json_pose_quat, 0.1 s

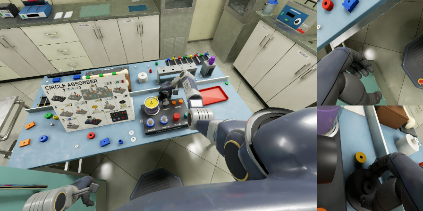R 618 -247 25, 0 0 -100, 65 76 0, 35, tips 15 22 124, 24 74 125, 6 71 125, -10 41 62, -22 39 56. L 157 252 93, -47 0 -88, -88 0 47, 40, tips 15 -19 124, 21 -74 125, 4 -74 126, -12 -75 122, -27 -77 109. Base. Head -18 56. Camera 100 -22 739, 53 -17 -83, -31 -95 0
{"right": {"position": [0.618, -0.247, 0.025], "rotation": [0.001, 0.347, 0.938, 0.000], "gripper": 0.035, "thumb": [0.015, 0.022, 0.124], "index": [0.024, 0.074, 0.125], "middle": [0.006, 0.071, 0.125], "ring": [-0.010, 0.041, 0.062], "little": [-0.022, 0.039, 0.056]}, "left": {"position": [0.157, 0.252, 0.093], "rotation": [0.170, 0.687, -0.685, -0.170], "gripper": 0.040, "thumb": [0.015, -0.019, 0.124], "index": [0.021, -0.074, 0.125], "middle": [0.004, -0.074, 0.126], "ring": [-0.012, -0.075, 0.122], "little": [-0.027, -0.077, 0.109]}, "base": [0.000, 0.000, 0.000], "head": [-0.319, 0.983]}

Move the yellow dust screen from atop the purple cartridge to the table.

{"right": {"position": [0.618, -0.247, 0.032], "gripper": 0.034, "thumb": [0.015, 0.023, 0.124], "index": [0.024, 0.071, 0.125], "middle": [0.007, 0.071, 0.125], "ring": [-0.010, 0.041, 0.064], "little": [-0.021, 0.039, 0.058]}, "left": {"rotation": [0.170, 0.687, -0.686, -0.170], "thumb": [0.015, -0.019, 0.125], "index": [0.021, -0.074, 0.126]}}
